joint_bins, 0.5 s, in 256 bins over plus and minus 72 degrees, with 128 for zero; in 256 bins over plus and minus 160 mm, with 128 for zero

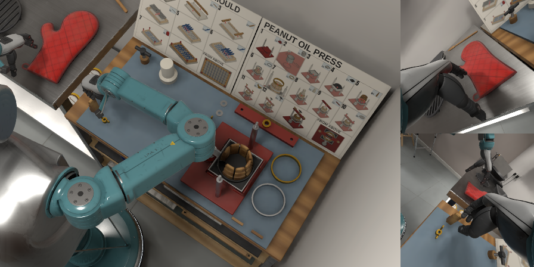R joints 86 36 -97 116 73 -44 8, 390 -16 130, 0 2 -100, 25 97 2, 19, tips 14 30 125, 24 64 126, 6 64 125. L joints 11 39 -8 134 28 -93 30, 415 281 122, 0 0 -100, -100 0 0, 96, tips 15 12 123, 21 -106 124, 4 -106 125. Torso joints 362. Base. Camera -57 -578 1387, 34 16 -92, 42 -91 -1

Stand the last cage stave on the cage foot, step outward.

124 118 128 122 121 128 134 51 128 128 128 128 128 128 128 128 128 128 128 128 128 128 128 128 255 128 128 128 128 128 128 128 128 128 128 128 128 128
